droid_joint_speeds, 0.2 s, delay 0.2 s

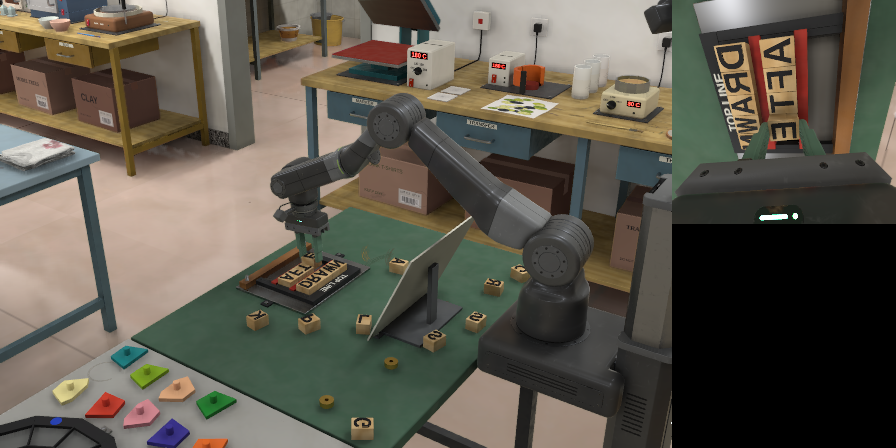R joints -5 66 50 1 69 -85, 715 -4 56, -10 0 -99, 99 0 -10, 41. Torso joints 533. Base. Camera -433 1418 1024, 54 -72 -43, -81 -59 -2

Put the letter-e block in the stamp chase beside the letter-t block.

[0.00, -0.06, 0.18, -0.01, -0.29, 0.00, 0.73, 0.000, 0.000, 0.000, 0.00]
